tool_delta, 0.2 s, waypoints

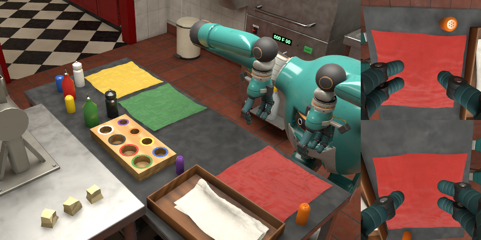R 244 698 1015, 0 100 1, 78 0 63, 39, tips 0 -29 145, 12 28 147, -12 28 147. L 375 698 848, -1 100 0, -78 -1 -62, 40, tips 0 29 145, 12 -28 147, -12 -28 147. Base. Camera 902, 0 57 82, 100 0 0

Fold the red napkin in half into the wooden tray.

R500500504500500500501t500501500i500500500m500500500 L500500505500500500501t500499500i500500500m500500500
